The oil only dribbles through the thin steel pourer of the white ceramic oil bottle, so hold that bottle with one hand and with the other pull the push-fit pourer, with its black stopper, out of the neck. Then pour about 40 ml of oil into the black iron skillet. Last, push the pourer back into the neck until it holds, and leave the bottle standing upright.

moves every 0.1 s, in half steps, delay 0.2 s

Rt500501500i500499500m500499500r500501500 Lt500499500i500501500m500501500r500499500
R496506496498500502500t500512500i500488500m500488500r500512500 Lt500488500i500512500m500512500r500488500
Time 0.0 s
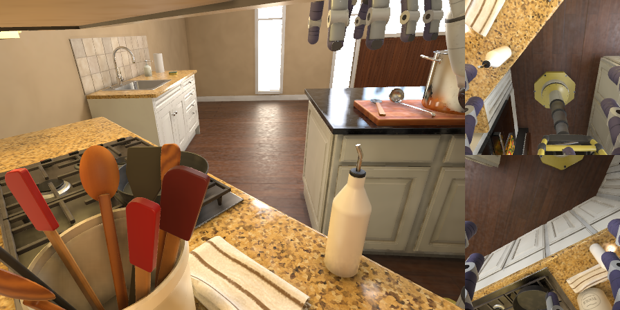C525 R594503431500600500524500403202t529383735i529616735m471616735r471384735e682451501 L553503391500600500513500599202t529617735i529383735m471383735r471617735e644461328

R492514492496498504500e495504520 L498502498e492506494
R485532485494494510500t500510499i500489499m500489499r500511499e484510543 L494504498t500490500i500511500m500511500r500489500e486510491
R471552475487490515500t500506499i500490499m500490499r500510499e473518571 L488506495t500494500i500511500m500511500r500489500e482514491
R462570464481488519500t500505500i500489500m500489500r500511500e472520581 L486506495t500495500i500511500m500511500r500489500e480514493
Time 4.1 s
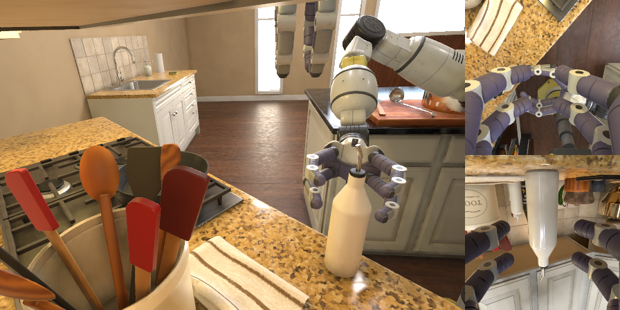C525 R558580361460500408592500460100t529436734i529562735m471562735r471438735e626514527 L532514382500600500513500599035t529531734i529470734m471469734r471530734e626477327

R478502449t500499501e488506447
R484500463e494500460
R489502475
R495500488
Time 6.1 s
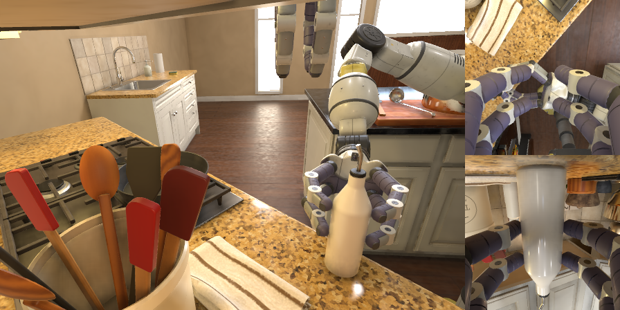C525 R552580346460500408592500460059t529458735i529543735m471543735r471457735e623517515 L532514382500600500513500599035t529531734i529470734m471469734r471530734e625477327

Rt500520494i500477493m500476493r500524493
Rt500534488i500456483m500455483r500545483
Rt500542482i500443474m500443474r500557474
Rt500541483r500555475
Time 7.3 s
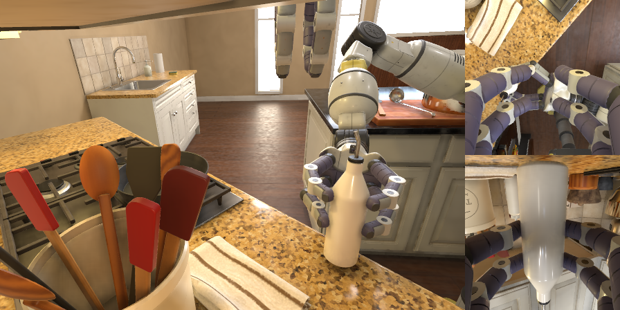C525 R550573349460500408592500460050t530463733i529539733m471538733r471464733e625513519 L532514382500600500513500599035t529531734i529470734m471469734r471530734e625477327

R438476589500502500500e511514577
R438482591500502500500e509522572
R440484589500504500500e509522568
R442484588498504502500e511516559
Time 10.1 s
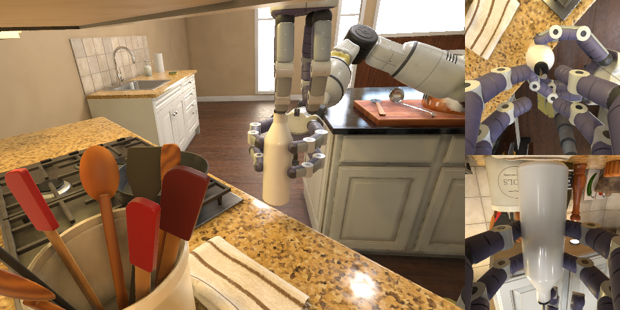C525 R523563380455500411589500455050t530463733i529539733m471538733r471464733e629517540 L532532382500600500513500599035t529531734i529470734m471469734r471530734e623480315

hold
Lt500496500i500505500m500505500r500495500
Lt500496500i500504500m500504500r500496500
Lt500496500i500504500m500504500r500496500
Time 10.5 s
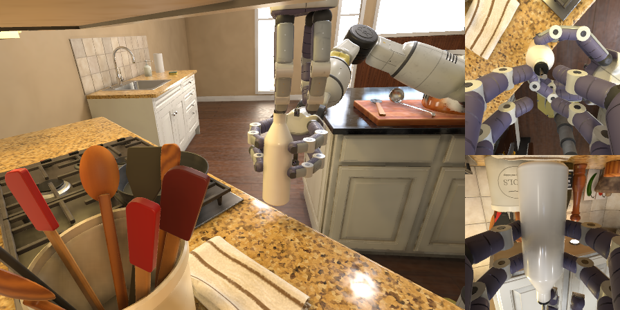C525 R523563380455500411589500455050t530463733i529539733m471538733r471464733e629517540 L532532382500600500513500599027t529527734i529474734m471473734r471527734e623480315

Lt500496500i500505500m500504500r500496500
Lt500496500i500504500m500504500r500496500
Lt500496500i500505500m500504500r500496500
Lt500496500i500505500m500504500r500495500
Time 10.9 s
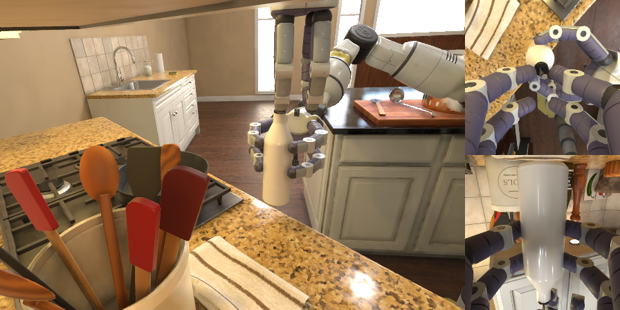C525 R523563380455500411589500455050t530463733i529539733m471538733r471464733e629517540 L532532382500600500513500599017t529522734i529479734m471478734r471522734e623480315

Lt500496500i500505500m500504500r500495500
Lt500496500i500505500m500504500r500495500
Lt500496500i500499500m500505500r500495500
Lt500496500i500499499m500505500r500495500
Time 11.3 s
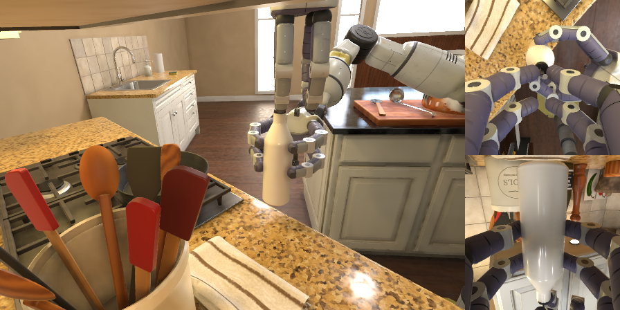C525 R523563380455500411589500455050t530463733i529539733m471538733r471464733e629517540 L532532382500600500513500599007t529516734i529483735m471482734r471516734e623480315

Lt500499500m500505500r500495500
Lt500502500m500505500r500496500
Lt500499500i500501500m500501500r500499500
Lt500485494i500521491m500520490r500480490
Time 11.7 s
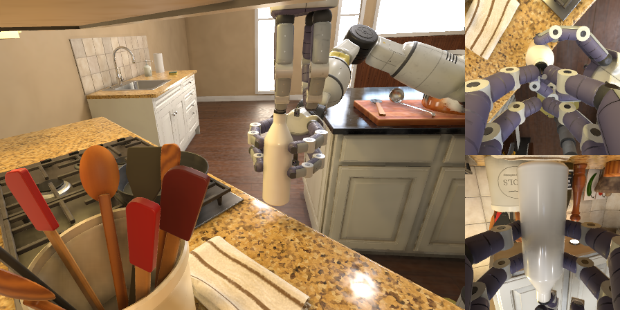C525 R523563380455500411589500455050t530463733i529539733m471538733r471464733e629517540 L532532382500600500513500599007t529515734i529482734m471488735r471511735e623480315

Lt500471486i500540479m500539477r500460477
Lt500463478i500554467m500552466r500448465
Lm500550467
Lt500464479i500555466m500551467
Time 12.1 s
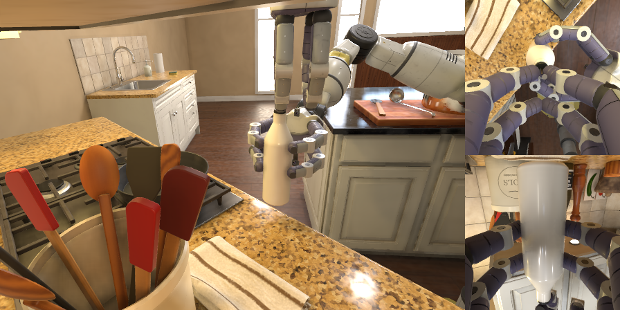C525 R523563380455501411589500455050t530463733i529539733m471538733r471464733e629517540 L532532382500600500513500599003t529511733i529483734m471490733r471508733e623480315

hold
hold
L500496502
L500492502
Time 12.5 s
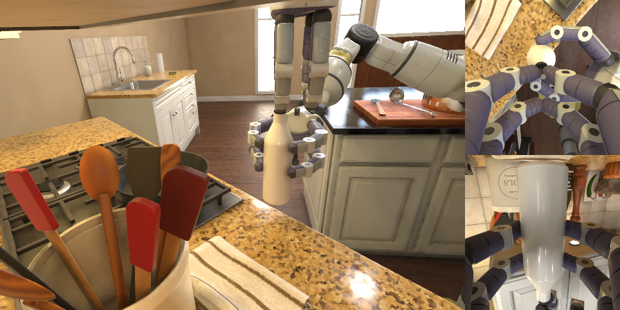C525 R523563380455501411589500455050t530463733i529539733m471538733r471464733e629516540 L532532382500600498512502599002t529510733i529483734m471490733r471508733e623480316

L502486502
L502484502
L502478500
L500476502
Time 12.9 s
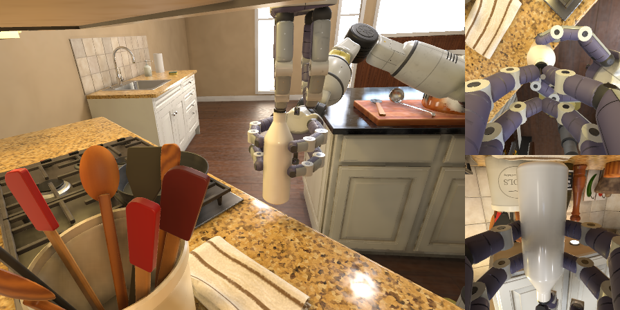C525 R523562380455501411589500455050t530463733i529539733m471538733r471464733e629516540 L532531382501600498513502599002t529510733i529482735m471490733r471508733e623480317

L500472502
L500478500
R500496502498500500500 L500474498t500469482i500551468m500548469r500452469
L500468498t500473486i500545474m500542475r500458475
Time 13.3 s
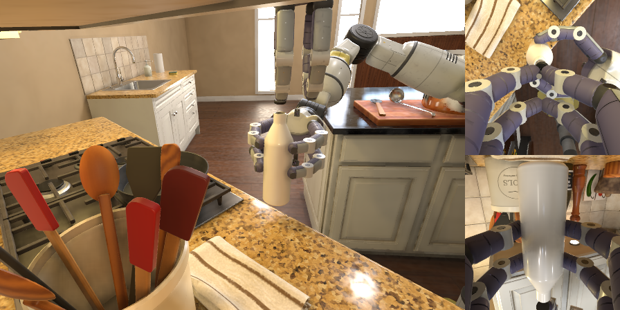C525 R523563380455500411589500455050t530463733i529539733m471538733r471464733e629517540 L532525382500600500513500599000t529509733i529484734m471490733r471508733e624479318

L500464500t500478489i500538479m500535481r500465480
L500464500t500484492i500531484m500528485r500472485
L500470500t500483492i500532484m500529485r500471485e505494528
L502474502t500479489i500537480m500534481r500466480
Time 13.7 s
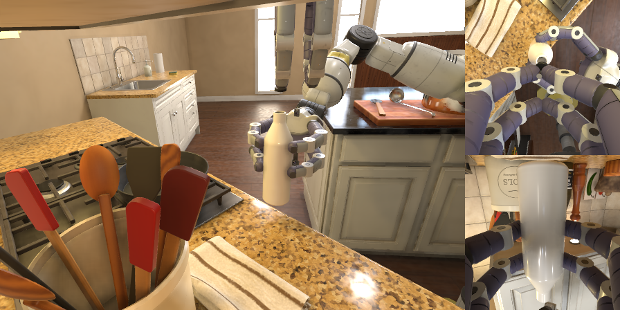C525 R523563380455500411589500455050t530463733i529539733m471538733r471464733e629517540 L532519382500600501513499599000t529510733i529484734m471490733r471509733e624479322

L502482500r500466481
L500488500t500484492i500530485m500527486r500473486
Lt500487494i500527487m500523488r500476488
hold
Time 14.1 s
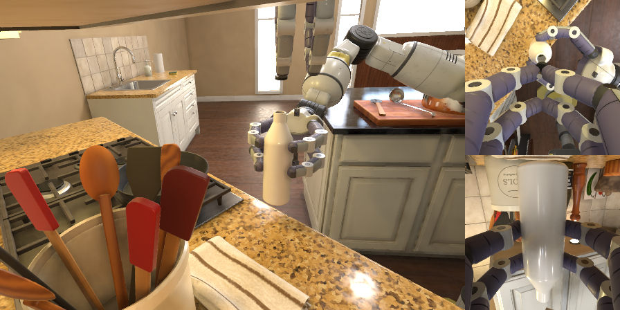C525 R523563380455500411589500455050t530463733i529539733m471538733r471464733e629517541 L532515382500600500513500599000t529510733i529484734m471490733r471509733e624478326

hold
R492492502502502500500
R480484503502504500500
R460466506502508500500e503482486
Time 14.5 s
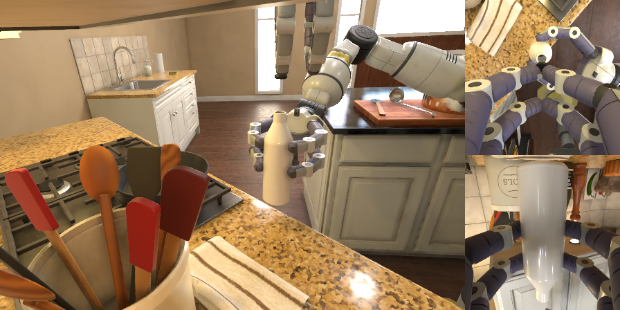C525 R523563380455500411589500455050t530463733i529539733m471538733r471464733e629517540 L532514382500600500513500599001t529510733i529484734m471489733r471509733e624478326

R444456510502512498500e503476478
R423442513500516494500e503476474
R413440514496518490500e499480468
R413446516489520483500e495490470
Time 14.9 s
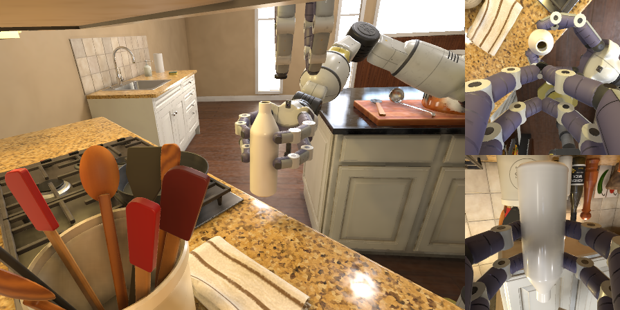C525 R509553382447502415585498447050t530463733i529539733m471538733r471464733e629514537 L532514382500600500513500599001t529510733i529484734m471489733r471509733e624478326

R421460513483520479500e491500472
R429472513479520475500e489506472
R433476511475518473500e491502470
R440482509475518473500
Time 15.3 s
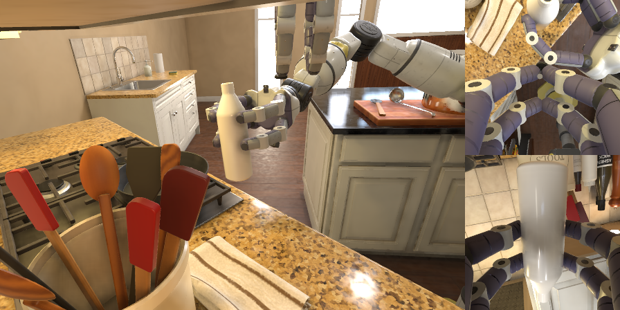C525 R495546385439502421578481440050t530463733i529539733m471538733r471464733e627514532 L532514382500600500513500599001t529510733i529484734m471489733r471509733e624478326

R442482507475518475500
R444484508475516475500
R448486506475514473500
R452492508475512473500
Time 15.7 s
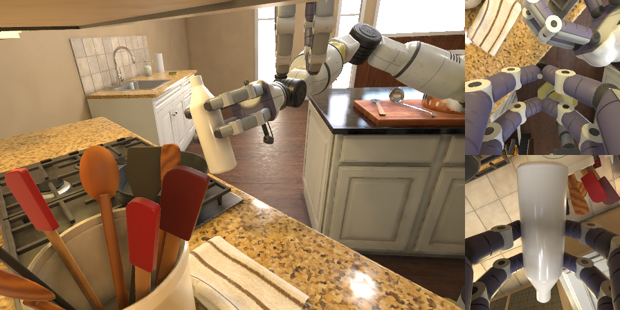C525 R481543387431501428563454438050t530463733i529539733m471538733r471464733e625517526 L532514382500600500513500599001t529510733i529484734m471489733r471509733e624478326

R460494506473512475500e493502470
R466502505473510475500e493508476
R468504503473506475500e491520484
R470508505471504473500e486534491
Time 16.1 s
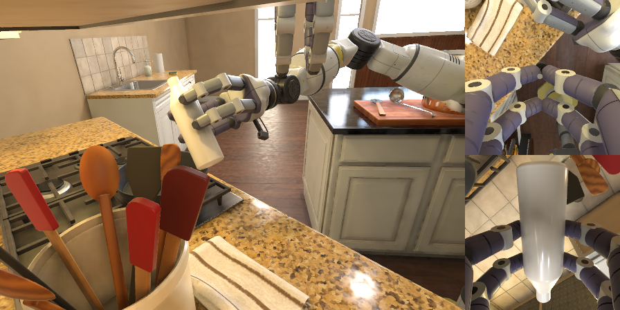C525 R474542388427502432551435444050t530463733i529539733m471538733r471464733e623521522 L532514382500600500513500599001t529510733i529484734m471489733r471509733e624478326

R476512505471502475500
R482514503471502477500
R482514505471502477500
R482514503471500477500
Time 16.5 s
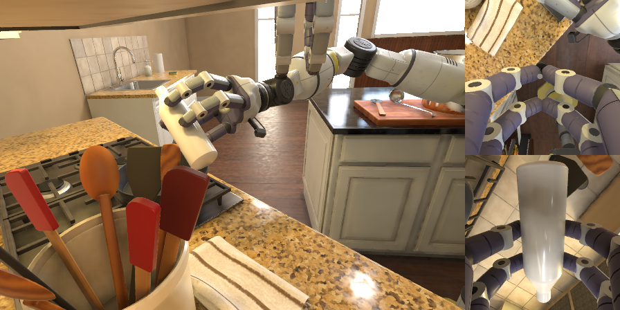C525 R468544389426502433536417458050t530463733i529539733m471538733r471464733e620530521 L532514382500600500513500599001t529510733i529484734m471489733r471509733e624478326

R482514505469500477500
R482516505469500475500
R484512503471500477500
R486512501473500479500
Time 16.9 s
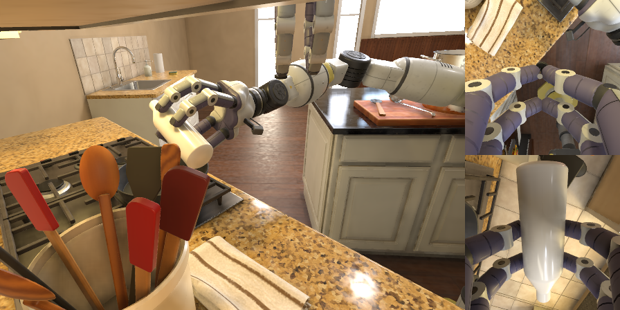C525 R464548390426502433517404478050t530463733i529539733m471538733r471464733e617541522 L532514382500600500513500599001t529510733i529484734m471489733r471509733e624478326

R486512501477502483500
R490508502481502487500t500539484i500445476m500446476r500552476 L500500500
R492504500484500489500
R496502500490500492500
